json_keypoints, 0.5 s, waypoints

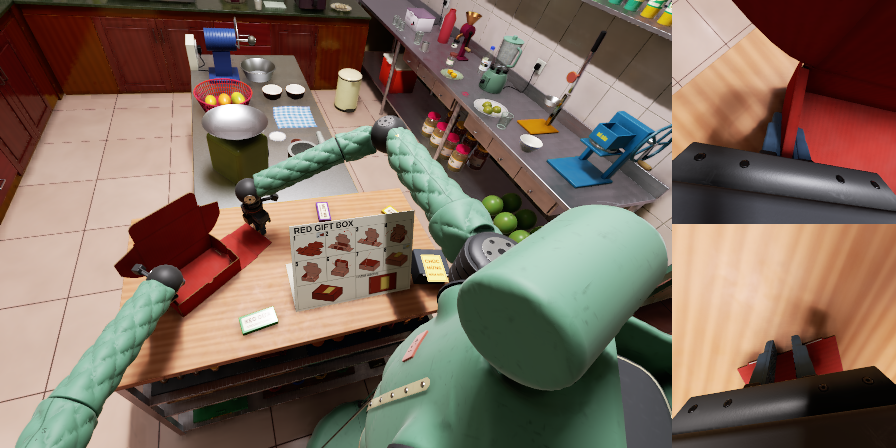R 774 -383 16, -12 -9 -99, -96 28 9, 22. L 869 4 21, 44 -8 -90, -18 -98 0, 9. Base. Camera 257 257 1006, 21 -63 -75, -88 -45 13
{"right": {"points": [788.2, -372.7, 134.6, 794.1, -388.9, 13.9, 753.5, -377.2, 17.8]}, "left": {"points": [816.3, 13.9, 128.1, 866.1, -9.9, 20.6, 871.4, 18.4, 20.6]}, "base": [0.0, 0.0, 0.000]}

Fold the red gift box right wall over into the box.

{"right": {"points": [802.9, -370.9, 136.5, 797.7, -382.0, 15.3, 756.6, -374.8, 23.9]}, "left": {"points": [811.6, 13.7, 113.9, 868.4, -7.6, 9.9, 872.2, 12.5, 9.8]}}
